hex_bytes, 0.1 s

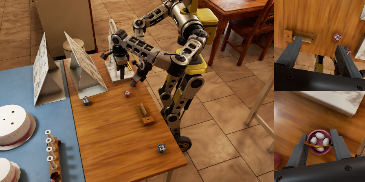R -11 1042 1140, -36 90 25, 57 0 82, 40. L -82 758 906, -3 100 -1, -32 0 95, 62. Base. Camera 1069, 1 70 71, 100 -1 0

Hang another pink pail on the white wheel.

8468207A2800800800B938008008008008008006EF800800800
